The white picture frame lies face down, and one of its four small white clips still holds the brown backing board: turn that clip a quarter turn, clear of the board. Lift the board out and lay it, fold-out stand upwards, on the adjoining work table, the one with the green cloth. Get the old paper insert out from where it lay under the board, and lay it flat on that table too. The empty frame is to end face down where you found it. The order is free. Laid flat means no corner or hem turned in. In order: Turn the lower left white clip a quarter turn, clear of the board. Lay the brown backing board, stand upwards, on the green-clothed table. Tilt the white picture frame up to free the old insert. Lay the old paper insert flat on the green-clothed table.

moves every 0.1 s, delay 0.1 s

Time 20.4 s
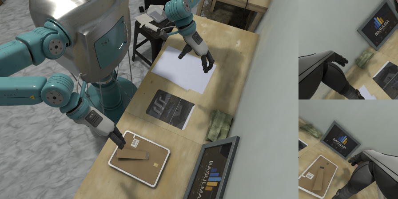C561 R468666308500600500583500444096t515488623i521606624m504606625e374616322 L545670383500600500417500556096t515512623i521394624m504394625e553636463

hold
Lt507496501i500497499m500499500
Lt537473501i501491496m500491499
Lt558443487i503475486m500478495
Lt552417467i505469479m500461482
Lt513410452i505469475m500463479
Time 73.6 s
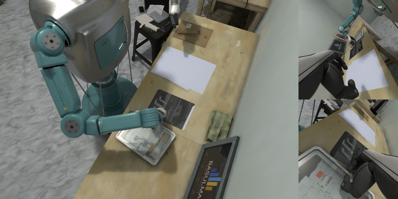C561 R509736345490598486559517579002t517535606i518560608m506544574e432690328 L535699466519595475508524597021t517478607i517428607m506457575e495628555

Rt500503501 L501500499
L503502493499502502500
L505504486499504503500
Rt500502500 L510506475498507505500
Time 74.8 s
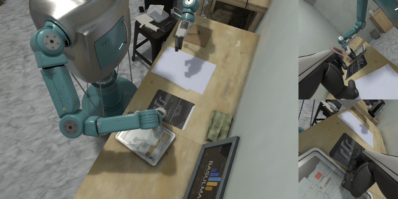C561 R509733345493599490560512579000t518541604i519554605m506544572e430690327 L534706427488590459527543586021t517478607i517428607m506457575e536652531

R487498480t500504499m500500497 L464505464490502504500
R482499471501500500500t499500503i499498503m500500504 L461504466490501503500
R480500466t499501503 L460504467490500503500
R479500464i500497502 L459504468490500503500
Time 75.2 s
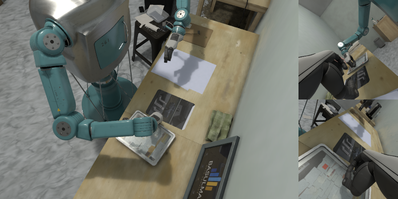C561 R502732333494600492560510580000t518541606i519554608m506543573e423688323 L516708409482582446526557578021t517478607i517428607m506457575e541662521

R478500464t500501499i500498499m500500501 L459504468491500503500
R478500463t501503498i501497498m500500498 L458504469491500503500e507526464
R478501463m500500497 L459505469491500503500e501532464
R478500464t500503499m500500497 L458509471492499503500
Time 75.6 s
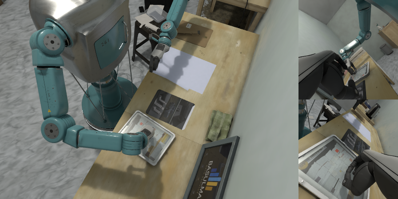C561 R493732318494600493560509580000t518542606i519553608m507543572e416684319 L498710395478573435523568569021t517478607i517428607m506457575e544673506

R479500465t500503499m500500497 L457511472492498502500
R482501469m500500497 L456515475493496502500
R485501475499500501500 L456518477495495501500
R491503485497500502500 L456520480496494501500
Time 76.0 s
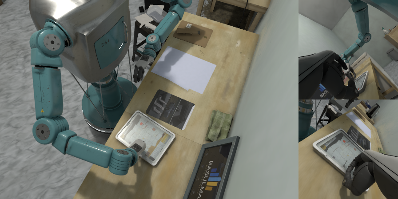C561 R486733306494600493560510580000t518542606i519553608m507543569e413681317 L482715385479566428519575564021t517478607i517428607m506457575e538689490

R497505494496500502500t500502499 L456523482496493501500e463540476
R500506499496500503500 L459525484497493501500e458538481
R501505501496500503500i500498499 L464526485498494500500
Rt500498499i500501499m500500501 L475529488498494500500
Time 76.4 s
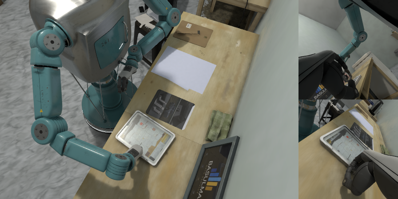C561 R484734303490599487559516579000t517542606i519553608m507543568e414681317 L464725377485562423512578561021t517478607i517428607m506457575e522704480

R500502501t500493501i499507500m500500504 L486530492499495500500
Rt500489501i499511500m500500502 L494526495500496500500
Rt500490501i498510500m500500502 L499520497500497500500
Ri498508500m500500502 L500511499
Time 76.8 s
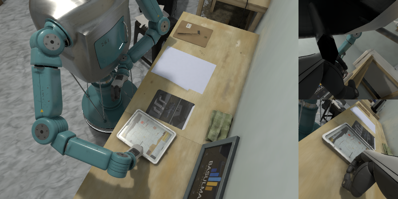C561 R484735303490598486559517579002t517534607i519560608m507543571e414681317 L459736373491561421507579561021t517478607i517428607m506457575e512710478

Rt500498499m500500503 L500504500
hold
R500499500t500497500i499504500
R500492500t499491500i498510499
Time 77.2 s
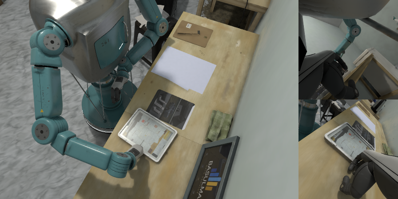C561 R484735303490598486559517579009t517531606i517566608m507543574e414681317 L459738373491561421507579561021t517478607i517428607m506457575e512710478

R501484501t499486502i498517498
R504477506501503499500t497486505i498515505
R507475513502506498500t497489506i499507506
R512484523502511497500t498493504i500502506
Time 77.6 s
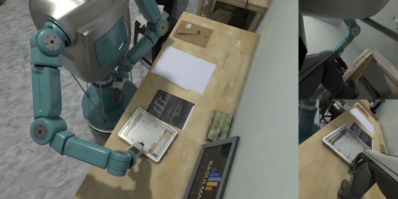C561 R485728305490599487561516577031t516517610i515583610m507543574e412679316 L459738373491561421507579561021t517478607i517428607m506457575e512710478

R517496532503515496500t499496503i500500503
R520502536504517495500
R520502536504517495500t501499501i500500501
R520502537504517495500
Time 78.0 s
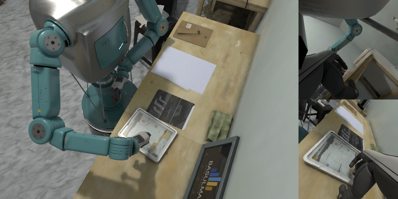C561 R492726318494600493578509562037t514511613i515583614m507543574e410684319 L459738373491561421507579561021t517478607i517428607m506457575e512710478

R519502537504517495500
R518502534504516495500
R516502530503515496500
R512502523502511497500
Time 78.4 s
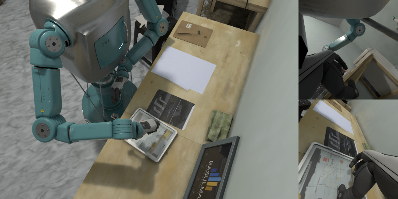C561 R501726333500600499591501542037t515511614i515583614m507543574e410690324 L459738373491561421507579561021t517478607i517428607m506457575e512710478

R508501516502507497500
R504501508
R502500502500501500500
hold
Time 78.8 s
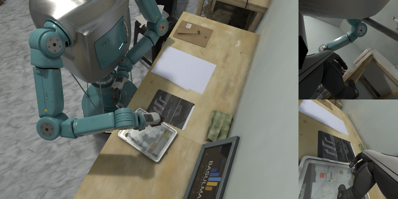C561 R504727339503600501594497534037t515511614i515583614m507543574e411692326 L459738373491561421507579561021t517478607i517428607m506457575e512710478

hold
R500500501500498500500t500503496i500497496
R501500502499495501500t501508493i501492493
R503500504499493502500t501512494i501489494
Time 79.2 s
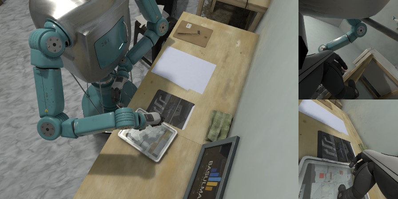C561 R504727340502600501593498536035t515512612i515581612m507543574e412692325 L459738373491561421507579561021t517478607i517428607m506457575e512710478

R504500504499493502500t501510496i501490497
R504500504498492502500t501510498i501494499
R503500504498492502500t501508499i501495499
R504499504498492502500i501495500
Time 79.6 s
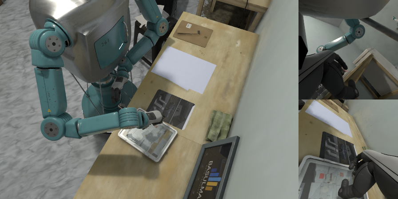C561 R505727341499600498589502546017t517525606i517570608m507543574e416691325 L459738373491561421507579561021t517478607i517428607m506457575e512710478

R503500505499492502500t499494500i500498499
R504500505499492502500t500495500i500499500
R504500504498493502500t501500500i500498500
R504500504498492502500t501503500
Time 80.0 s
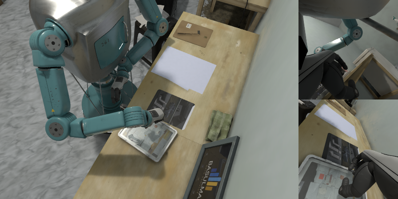C561 R507727343496600496583505556017t517523606i517567607m507543574e421691325 L459738373491561421507579561021t517478607i517428607m506457575e512710478

R503500504499492502500t500504500
R503500504499492502500t500501499i501498499
R503500504498492502500t500504498i501495498m500500498
R504499505498492502500t500499500i500499500m499500500
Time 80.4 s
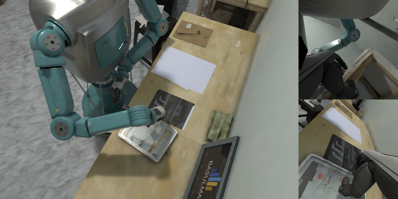C561 R508727345494600492574510566010t517528606i518563607m507543574e426690325 L459738373491561421507579561021t517478607i517428607m506457575e512710478

R504499505498493503500t500502500i500498500m500500499
R504500504498493503500t500500501i499503501m500500501
R504500504499492502500m500500501
R503500504499492502500
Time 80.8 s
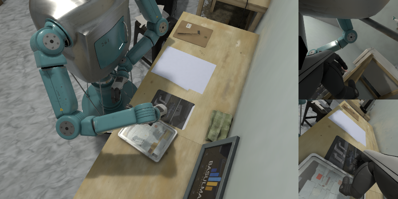C561 R510727346491599489567514573009t517529606i518563607m506543573e431688326 L459738373491561421507579561021t517478607i517428607m506457575e512710478

R503500504498492502500
R503500504498493502500
R502500503499495501500
R502500502500497501500
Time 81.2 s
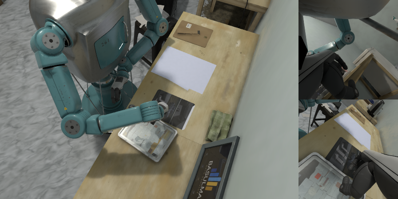C561 R511727348490599486558517579010t517529606i518565607m506543574e435687326 L459738373491561421507579561021t517478607i517428607m506457575e512710478

hold
R500500500500500500500
R499501500
R500506500
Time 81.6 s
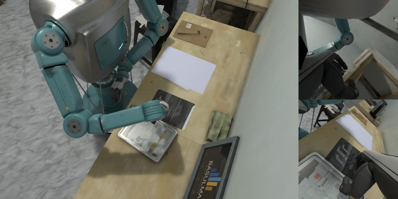C561 R511727348490598486557517580010t517529606i518565607m506543574e436687326 L459738373491561421507579561021t517478607i517428607m506457575e512710478

R500512500
R500515500
R500515500
R500514500
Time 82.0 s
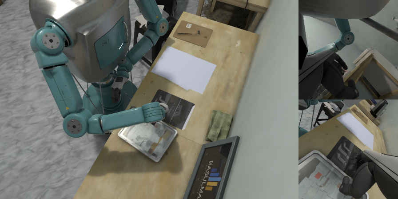C561 R511732348490598486557517580010t517529606i518565607m506543574e435689328 L459738373491561421507579561021t517478607i517428607m506457575e512710478

R500512500
R500507500
R500502500
hold
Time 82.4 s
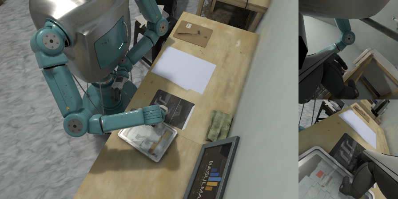C561 R511736348490598486557517580010t517529606i518565607m506543574e435690328 L459738373491561421507579561021t517478607i517428607m506457575e512710478

Rt500502500i500498500
Rt500505500i500496500
hold
Ri500495500
Ri500495500
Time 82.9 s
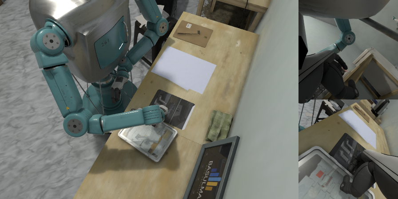C561 R511736348490598486557517580004t517534606i518561608m506543574e435690328 L459738373491561421507579561021t517478607i517428607m506457575e512710478

Rt500501500
Rt500502500i500500501
Rt500502500i500501500
Rt500503500
hold
Rt500503501
